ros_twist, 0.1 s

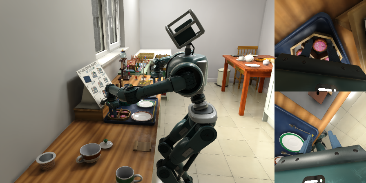R 240 -421 873, 0 0 -100, -71 -71 0, 49. L 532 21 769, -2 -2 -100, 71 -71 0, 45. Base. Camera 160 1317 1411, 14 -94 -33, -99 -14 -2

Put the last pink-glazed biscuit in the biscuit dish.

right_twist: {linear: {x: 0.000, y: 0.000, z: 0.000}, angular: {x: 0.00, y: 0.00, z: 0.00}}
right_gripper: {position: 0.049}
left_twist: {linear: {x: 0.000, y: 0.000, z: 0.000}, angular: {x: 0.00, y: 0.00, z: 0.00}}
left_gripper: {position: 0.045}
cmd_vel: {linear: {x: 0.000, y: 0.000}, angular: {z: 0.00}}
